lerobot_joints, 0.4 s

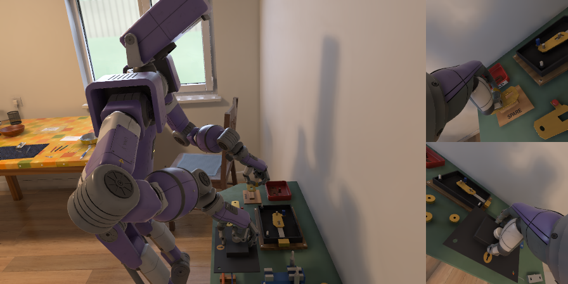R joints 18 82 -48 142 7 -59 82, 301 -259 88, 0 0 -100, 100 -3 0, 55, tips 15 12 124, 24 82 125, 6 82 125, -11 43 56. L joints 30 31 -44 120 4 -79 48, 407 97 50, 1 0 -100, -100 7 -1, 0, tips 18 -35 106, 19 -55 108, 6 -45 63, -10 -43 56. Torso joints 493. Base. Camera 266 -961 686, -2 92 -38, 100 -1 -6
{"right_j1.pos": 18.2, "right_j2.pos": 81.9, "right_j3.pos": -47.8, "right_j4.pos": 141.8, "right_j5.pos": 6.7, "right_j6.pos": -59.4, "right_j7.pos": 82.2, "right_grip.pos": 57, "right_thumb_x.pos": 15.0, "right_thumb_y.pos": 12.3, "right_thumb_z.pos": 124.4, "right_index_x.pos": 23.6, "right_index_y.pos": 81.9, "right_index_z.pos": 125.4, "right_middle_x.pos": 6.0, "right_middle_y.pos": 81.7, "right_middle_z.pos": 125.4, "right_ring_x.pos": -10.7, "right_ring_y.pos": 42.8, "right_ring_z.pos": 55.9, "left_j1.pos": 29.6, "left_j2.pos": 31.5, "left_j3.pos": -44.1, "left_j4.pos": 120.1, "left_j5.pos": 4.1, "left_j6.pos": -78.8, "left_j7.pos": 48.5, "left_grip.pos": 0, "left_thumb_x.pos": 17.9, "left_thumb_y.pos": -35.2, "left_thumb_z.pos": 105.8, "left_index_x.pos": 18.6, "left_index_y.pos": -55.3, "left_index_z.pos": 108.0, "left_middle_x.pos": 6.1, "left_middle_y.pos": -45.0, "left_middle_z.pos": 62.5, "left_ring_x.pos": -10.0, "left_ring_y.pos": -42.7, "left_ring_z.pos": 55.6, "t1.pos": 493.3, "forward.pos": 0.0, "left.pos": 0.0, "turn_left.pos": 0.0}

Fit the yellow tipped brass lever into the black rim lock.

{"right_j1.pos": 18.2, "right_j2.pos": 82.1, "right_j3.pos": -47.7, "right_j4.pos": 142.1, "right_j5.pos": 6.9, "right_j6.pos": -59.6, "right_j7.pos": 82.2, "right_grip.pos": 42, "right_thumb_x.pos": 18.4, "right_thumb_y.pos": 53.4, "right_thumb_z.pos": 112.3, "right_index_x.pos": 22.7, "right_index_y.pos": 61.9, "right_index_z.pos": 122.3, "right_middle_x.pos": 5.9, "right_middle_y.pos": 60.2, "right_middle_z.pos": 119.0, "right_ring_x.pos": -10.8, "right_ring_y.pos": 42.9, "right_ring_z.pos": 55.8, "left_j1.pos": 37.3, "left_j2.pos": 19.5, "left_j3.pos": -49.3, "left_j4.pos": 112.6, "left_j5.pos": 0.5, "left_j6.pos": -83.9, "left_j7.pos": 48.2, "left_grip.pos": 0, "left_thumb_x.pos": 18.5, "left_thumb_y.pos": -41.8, "left_thumb_z.pos": 102.8, "left_index_x.pos": 19.6, "left_index_y.pos": -48.8, "left_index_z.pos": 104.4, "left_middle_x.pos": 6.1, "left_middle_y.pos": -44.3, "left_middle_z.pos": 62.9, "left_ring_x.pos": -10.0, "left_ring_y.pos": -42.9, "left_ring_z.pos": 55.4, "t1.pos": 493.4, "forward.pos": 0.0, "left.pos": 0.0, "turn_left.pos": 0.0}
